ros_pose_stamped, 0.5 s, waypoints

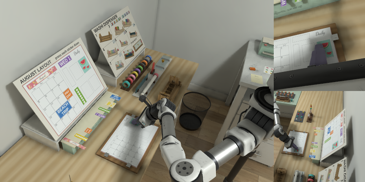R 710 -158 33, 61 -20 -77, -30 -95 0, 0. Camera 645 632 908, 6 -76 -65, -99 -14 7
pose: {position: {x: 0.7101, y: -0.1575, z: 0.0327}, orientation: {x: 0.929, y: -0.144, z: 0.336, w: 0.054}}
gripper: {position: 0.0000}

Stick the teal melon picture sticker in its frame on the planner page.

pose: {position: {x: 0.6960, y: -0.1534, z: 0.0276}, orientation: {x: 0.929, y: -0.144, z: 0.335, w: 0.054}}
gripper: {position: 0.0004}
